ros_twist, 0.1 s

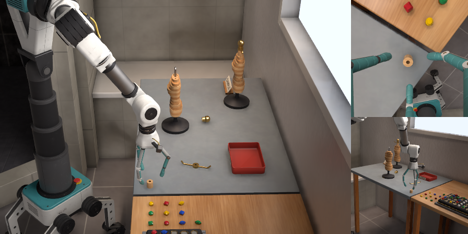R -14 -691 61, 0 1 -100, -71 70 0, 81, tips 0 -47 200, 40 23 199, -40 24 200. Base. Camera -1046 -1783 1285, 62 57 -54, 68 -73 0

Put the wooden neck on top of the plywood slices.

twist: {linear: {x: 0.015, y: 0.000, z: 0.000}, angular: {x: 0.00, y: 0.00, z: 0.00}}
gripper: {position: 0.080}
thumb: {thumb_x: 0.000, thumb_y: 0.000, thumb_z: 0.000}
index: {index_x: 0.000, index_y: 0.000, index_z: 0.000}
middle: {middle_x: 0.000, middle_y: 0.000, middle_z: 0.000}
cmd_vel: {linear: {x: 0.000, y: 0.000}, angular: {z: 0.00}}
